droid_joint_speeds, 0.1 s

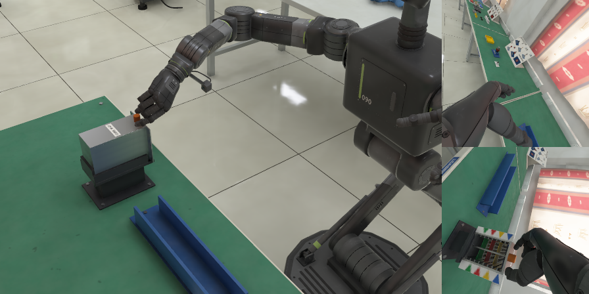R joints 86 63 -75 100 -118 38 141, 636 -305 204, 75 -32 -57, 39 92 1, 27, tips 15 18 124, 15 76 125, 6 43 71, -10 40 62, -22 40 57. L joints 30 106 29 144 -96 92 -17, 354 326 413, 87 -31 -39, -21 -94 28, 96, tips 15 12 123, 21 -106 124, 4 -106 125, -13 -107 122, -28 -104 102. Torso joints 235. Base. Camera 1014 759 963, -40 -68 -61, -86 51 0

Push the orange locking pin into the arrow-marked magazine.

[0.01, 0.04, 0.02, 0.09, -0.02, 0.04, 0.05, 0.71, 0.000, 0.000, 0.000, 0.000, 0.000, 0.000, 0.000, -0.001, 0.011, 0.000, 0.000, 0.000, 0.002, -0.001, 0.010, 0.00, 0.00, 0.00, 0.00, 0.00, 0.00, 0.00, 0.00, 0.000, 0.000, 0.000, 0.000, 0.000, 0.000, 0.000, 0.000, 0.000, 0.000, 0.000, 0.000, 0.000, 0.000, 0.000, 0.000, 0.000, 0.000, 0.00]
